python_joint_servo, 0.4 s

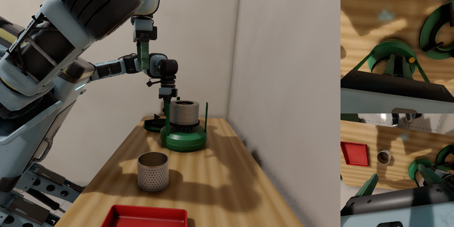R joints 159 38 -83 106 -54 107 -104, 402 -158 359, 0 0 -100, 0 100 0, 110. L joints 137 18 -98 88 -77 87 -142, 536 50 143, -1 0 -100, 52 86 0, 16. Torso joints 300. Base. Camera 334 -757 361, 25 93 -26, 97 -26 1
right.servo_j([2.778, 0.659, -1.455, 1.859, -0.939, 1.873, -1.813])
right.gripper.move(0.110)
left.servo_j([2.388, 0.312, -1.707, 1.540, -1.350, 1.518, -2.478])
left.gripper.move(0.016)
torso.move(0.300)
base.move(0.000, 0.000, 0.000)

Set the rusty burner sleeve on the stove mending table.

right.servo_j([2.778, 0.660, -1.454, 1.860, -0.939, 1.873, -1.812])
left.servo_j([2.450, 0.307, -1.654, 1.505, -1.295, 1.597, -2.494])
left.gripper.move(0.000)
